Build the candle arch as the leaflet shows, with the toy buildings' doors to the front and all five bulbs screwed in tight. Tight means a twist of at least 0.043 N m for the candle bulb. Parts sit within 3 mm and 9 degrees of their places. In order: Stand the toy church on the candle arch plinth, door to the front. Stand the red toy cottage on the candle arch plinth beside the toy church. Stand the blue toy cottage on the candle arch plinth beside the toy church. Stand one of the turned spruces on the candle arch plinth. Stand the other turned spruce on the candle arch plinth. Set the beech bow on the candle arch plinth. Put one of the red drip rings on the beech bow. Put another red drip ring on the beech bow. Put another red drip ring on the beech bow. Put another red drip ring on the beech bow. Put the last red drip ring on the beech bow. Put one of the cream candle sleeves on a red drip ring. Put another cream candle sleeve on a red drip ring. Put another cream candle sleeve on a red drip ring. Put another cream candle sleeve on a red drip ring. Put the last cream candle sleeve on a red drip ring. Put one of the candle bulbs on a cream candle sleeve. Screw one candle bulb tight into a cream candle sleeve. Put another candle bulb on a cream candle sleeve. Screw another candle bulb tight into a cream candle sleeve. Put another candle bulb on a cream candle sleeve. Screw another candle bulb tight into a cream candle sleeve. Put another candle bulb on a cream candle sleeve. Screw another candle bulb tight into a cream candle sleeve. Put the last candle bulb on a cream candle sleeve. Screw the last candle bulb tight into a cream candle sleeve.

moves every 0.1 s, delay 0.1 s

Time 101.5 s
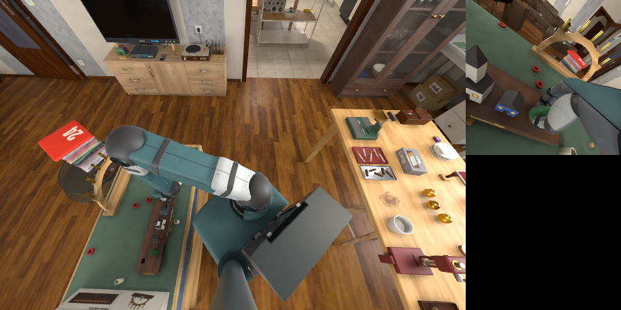C561 R405722298503600494404504529016t515531624i524561625m506562626e438580295

R500502499
R500503500
R501503500t500508498
R502501500t501509498m500494498
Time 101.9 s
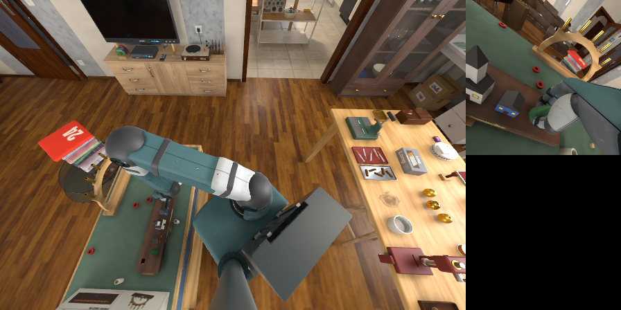C561 R405722298503600494404504529016t514531624i524561625m506562625e438580295

R503500500
hold
R503500499
R503499498
